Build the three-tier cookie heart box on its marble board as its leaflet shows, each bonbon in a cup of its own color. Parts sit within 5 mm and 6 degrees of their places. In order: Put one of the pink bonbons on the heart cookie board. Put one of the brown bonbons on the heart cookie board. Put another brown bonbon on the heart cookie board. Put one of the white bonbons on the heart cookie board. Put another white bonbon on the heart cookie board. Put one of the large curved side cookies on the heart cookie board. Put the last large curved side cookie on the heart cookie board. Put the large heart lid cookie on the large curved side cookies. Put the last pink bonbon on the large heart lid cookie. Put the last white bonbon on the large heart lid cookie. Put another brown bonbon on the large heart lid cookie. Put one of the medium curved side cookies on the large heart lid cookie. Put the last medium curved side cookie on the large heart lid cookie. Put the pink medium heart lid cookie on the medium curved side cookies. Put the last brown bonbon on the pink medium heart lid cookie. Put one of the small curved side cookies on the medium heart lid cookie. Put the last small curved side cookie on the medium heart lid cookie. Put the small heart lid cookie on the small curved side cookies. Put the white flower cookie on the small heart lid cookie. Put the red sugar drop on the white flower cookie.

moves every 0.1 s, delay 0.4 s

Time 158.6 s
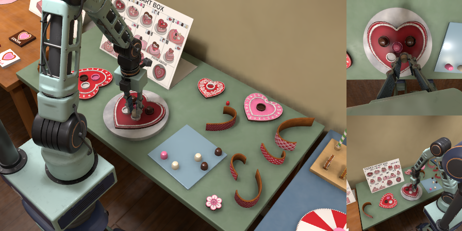C548 R464752482500600499590500456024e439607443

R501505500
R500504500
hold
R500501500500500500509
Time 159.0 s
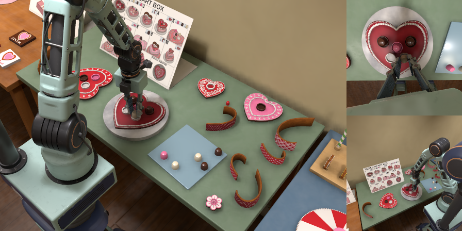C548 R464754482500600499590500456024e440608445

R500501500
hold
hold
hold
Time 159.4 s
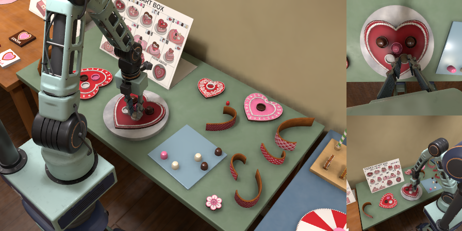C548 R464756482500600499590500456024e441609446

hold
R500495500
R500488499
R502478497
R506472494500501500505
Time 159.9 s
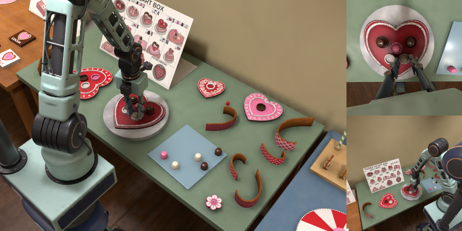C548 R464756482500600499590500456033e441609446

R514474486500502500500
R522481477500503500500
R528491470500503500500
R531500464500503500500
